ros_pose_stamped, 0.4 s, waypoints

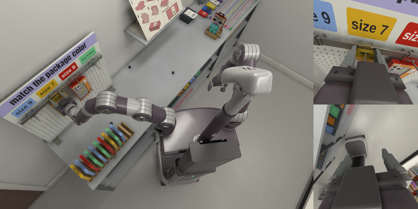R 345 -227 215, 0 0 -100, 0 -100 0, 94. L 275 784 402, 70 69 -18, 71 -71 0, 55. Base. Camera -292 293 1435, 41 -7 -91, -11 -99 2
right_pose: {position: {x: 0.3448, y: -0.2272, z: 0.2153}, orientation: {x: 1.000, y: 0.000, z: -0.001, w: 0.001}}
right_gripper: {position: 0.0940}
left_pose: {position: {x: 0.2747, y: 0.7835, z: 0.4017}, orientation: {x: -0.710, y: -0.293, z: -0.592, w: 0.245}}
left_gripper: {position: 0.0551}
base: {forward: 0.0000, left: 0.0000, turn_left: 0.000}

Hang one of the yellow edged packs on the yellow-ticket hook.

right_pose: {position: {x: 0.3445, y: -0.2273, z: 0.2154}, orientation: {x: 1.000, y: 0.000, z: -0.001, w: 0.001}}
left_pose: {position: {x: 0.2737, y: 0.7830, z: 0.4013}, orientation: {x: -0.711, y: -0.293, z: -0.591, w: 0.244}}
left_gripper: {position: 0.0741}
base: {forward: -0.0001, left: 0.0000, turn_left: 0.000}
